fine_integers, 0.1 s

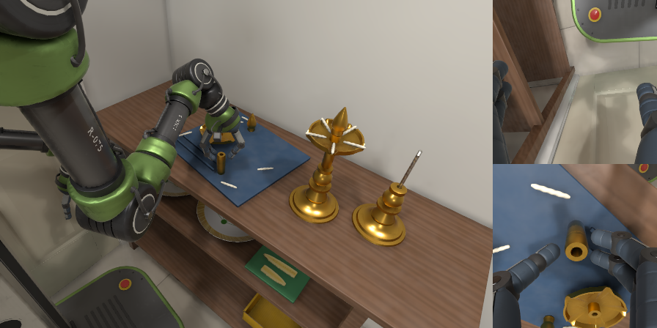R 467 -67 902, 0 0 -100, -71 71 0, 31, tips 0 -24 144, 12 25 146, -12 23 146. L 159 206 677, 17 -3 -98, -97 17 -17, 126, tips 0 75 145, 12 -74 147, -12 -74 147. Base. Camera 30 -569 1466, 55 51 -67, 72 -69 7
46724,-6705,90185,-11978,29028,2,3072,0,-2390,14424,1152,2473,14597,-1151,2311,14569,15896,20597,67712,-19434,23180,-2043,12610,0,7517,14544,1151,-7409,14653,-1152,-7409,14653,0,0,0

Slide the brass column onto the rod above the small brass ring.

46662,-6736,88734,-11979,29023,-7,3573,0,-2666,14520,1152,2593,14631,-1151,2624,14640,15903,20610,67705,-19434,23181,-2041,12610,0,7519,14542,1151,-7410,14652,-1152,-7410,14652,-1,0,0
